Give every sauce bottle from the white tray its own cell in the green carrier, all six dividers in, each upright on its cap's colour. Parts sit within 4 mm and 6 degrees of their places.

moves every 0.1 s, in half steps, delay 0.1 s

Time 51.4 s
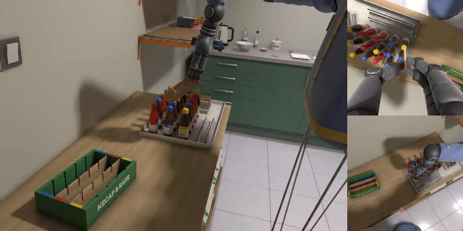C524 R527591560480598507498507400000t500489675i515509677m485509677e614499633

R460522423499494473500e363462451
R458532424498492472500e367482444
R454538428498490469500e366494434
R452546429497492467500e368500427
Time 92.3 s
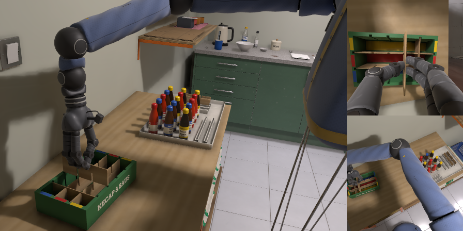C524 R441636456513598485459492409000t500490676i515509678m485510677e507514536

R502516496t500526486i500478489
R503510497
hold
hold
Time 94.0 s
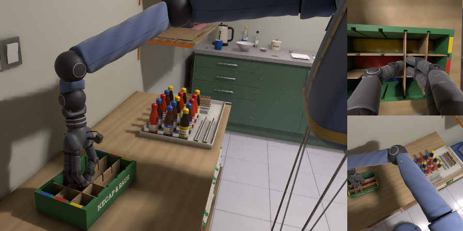C524 R441652456513598485458492410003t500486676i515512678m485512678e507524532

Rm500503500
Rm500503500
R501494499
R504472502
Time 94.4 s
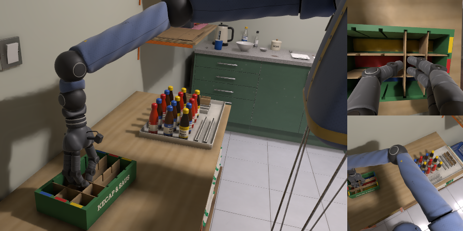C524 R441652456513598485458492410009t500484676i515515678m485516678e507524532

R514452509501500501500
R539450532503498506500i500501500m500499500
R566466556504498510500t500499500e530472598
R579480571505498511500i500501500e542478612
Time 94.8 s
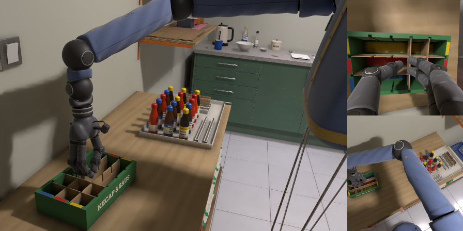C524 R447644461510599486459492409010t500484676i515515678m485517678e509519540

R583488576505498511500t500499500i500501500e547484607
R583492573505498511500t500499500e548490598
R582492572505498511500e551490592
R582492572507498513500e554488589
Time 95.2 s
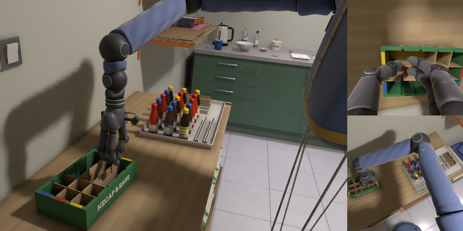C524 R464641477500600490461491409011t500482676i515516678m485516678e519514564

R583494573507500513500e557488586
R583494573505498511500e561488585
R583492573505498511500
R583492573505498511500
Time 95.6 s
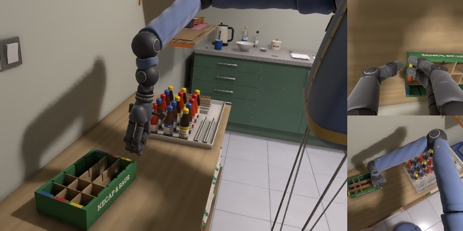C524 R482640493490599494462491408012t500482676i515516678m485516678e532511583

R582492572507498513500
R582494572508498512500e573490574
R583494570508500512500e577492570
R582492572507500513500e590498572
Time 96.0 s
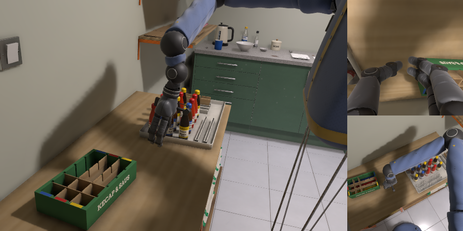C524 R499639509480598499464492407012t500482676i515516678m485516678e548510600

R586494573505498511500e603500576
R583494573505498511500e611504574
R581494574507498513500e621504573
R577496576507498513500
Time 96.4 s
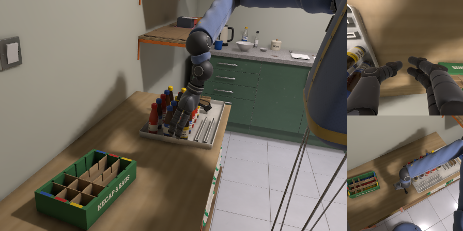C524 R517638525471596503466492406012t500482676i515516678m485516678e569509615

R573496574507498513500e640498563
R565496571507500513500e641498553
R555496567505500511500e650504548
R552498566504498510500t500501500i500499500e659502540
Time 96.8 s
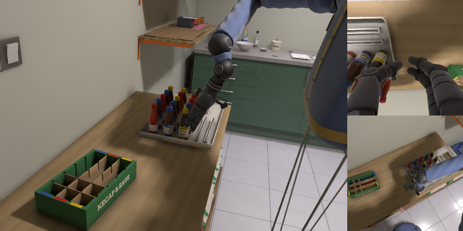C524 R532637542462592507467493406012t500482676i515516678m485516678e597509628

R548496568505498511500t500505498i500496498m500497499e662496531
R543498566505500511500t500501500i500499500m500499500
R542500568505498511500t500505498i500496499m500496499
R539502573504498513500t500509497i500493498m500493498
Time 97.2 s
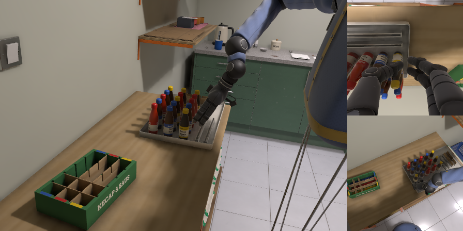C524 R542637557455589510468494405008t500485676i515514677m485515677e628509635

R539500579505498514500t500498501i500501501m500502501
R539502590507498516500t500500501i500499500m500499500
R538502599505498517500t500494503i500504502m500503502
R534502603507498519500t500497501
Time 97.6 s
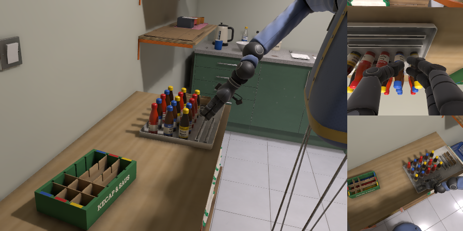C524 R550638576447583513470496405003t500487675i515512677m485513677e663510633

R530504604507498519500
R527506604507498519500i500501500e594488469
R528506605507498519500
R527504604507498519500
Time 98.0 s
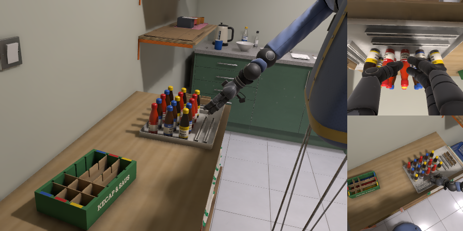C524 R556639599436575516472497404008t500484676i515514678m485514678e688507627

R530506604507498516500
R527506604507500516500
R527506604507500516500e524498488
R527506604507500513500e517502492
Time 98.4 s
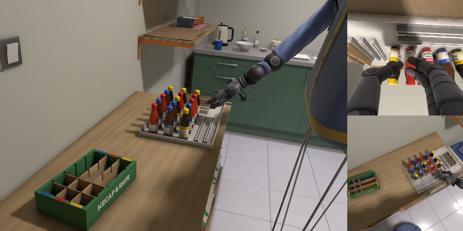C524 R562641622428567519473498404008t500484676i515514678m485514678e699504623

R527508604505500511500e507502496
R527512604504500510500e500502500
R525512605504500507500
R525512603504500504500
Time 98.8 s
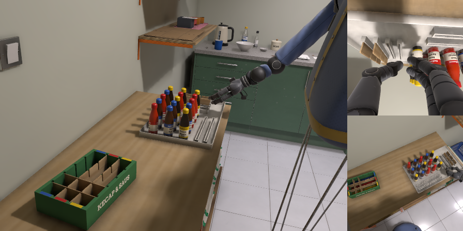C524 R568643645423560520474499403008t500484676i515514678m485514678e702505621

R524510598504500504500
R520510580
R514506556501502501500e464500517
R508500526
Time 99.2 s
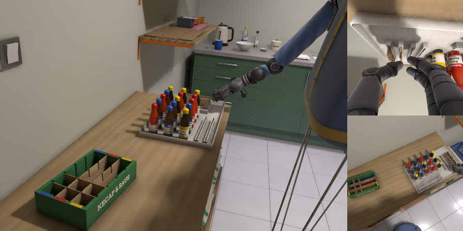C524 R572646665421558520475500403008t500484676i515514678m485514678e699505623

R504498504501502501500
hold
hold
R500496497500500500500
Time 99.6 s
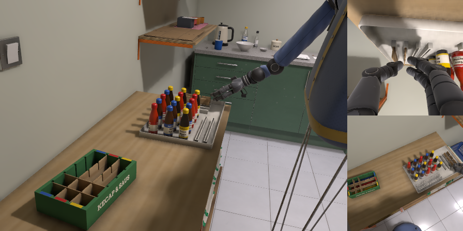C524 R573647667421557521474500403008t500484676i515514678m485514678e696504624

hold
R494504500
R484514501500502500500
R476522504
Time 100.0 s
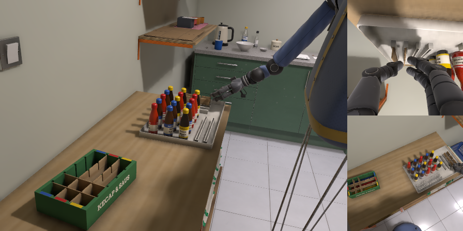C524 R572648667421557521474500403008t500484676i515514678m485514678e695505625

R473526504
R476526504
R477522502i500499500m500498500
R484514501t500504500i500495500m500494500
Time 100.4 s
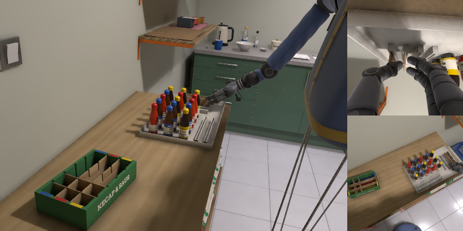C524 R566654669421558521474500404008t500484676i515514678m485514678e686508628

R493504498
R500498497t500504500i500495500m500494500
Rt500501499i500499499m500498499
Rt500511495i500492496m500491496
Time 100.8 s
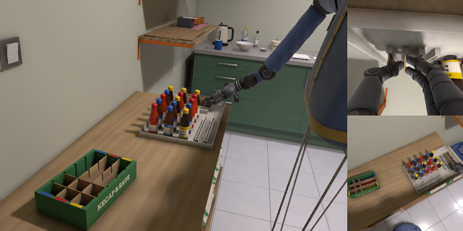C524 R565656669421557522473500404001t500486677i515510679m485510679e682509629

Rt500522489i500484492m500483491
Rt500527485i500480490m500479489
hold
Ri500480490m500478489
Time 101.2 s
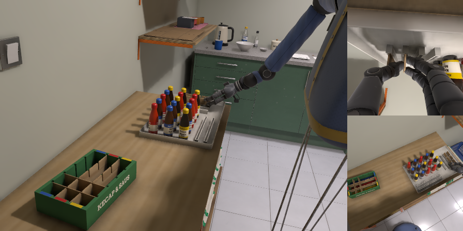C524 R565656669421558522474500404000t500489676i515509677m485509678e682509629

hold
R501494499
hold
hold
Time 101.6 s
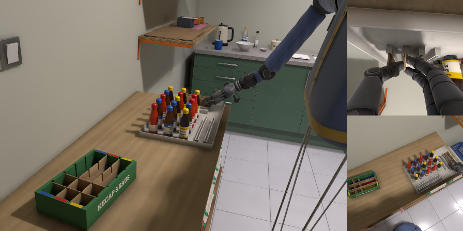C524 R565656669421557522474500404000t500489675i515509677m485508678e682509629

R502492496
R502472496
R501450499
R503436497
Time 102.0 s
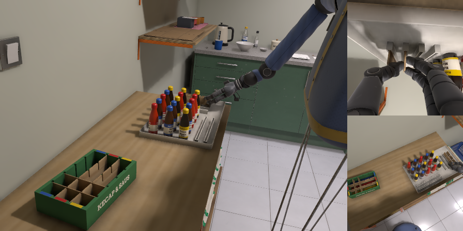C524 R565652669421557522473500404000t500489675i515509677m485508678e684508629

R502430493
R496422479499500499500
R491418464500498497500
R487412452500498494500
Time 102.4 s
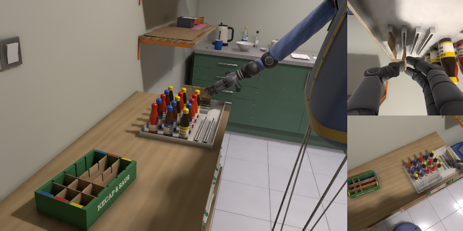C524 R564637666422558522473500404000t500489675i515509677m485509678e697503624

R486406442499498493500
R483408433499496493500
R482414429500496492500
R477424420499496487500e523492486
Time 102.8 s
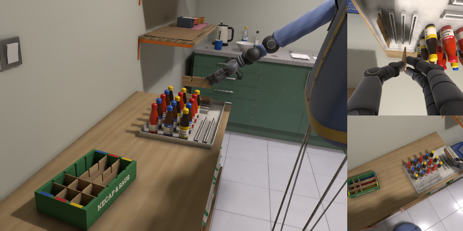C524 R561619654424562520475501403000t500489675i515509677m485509678e710498618

R470432413499496484500
R467446407498494483500
R466460400498494480500e473504515
R463468397499494479500e457514524
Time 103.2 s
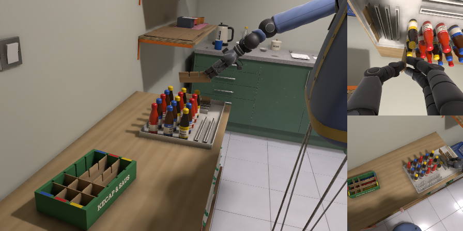C524 R555606635432571518478503402000t500489675i515509677m485509678e712496616

R462472396498494477500e440516529
R460472394496494476500e418514539
R460474394496494476500e404518544
R460474394498492477500
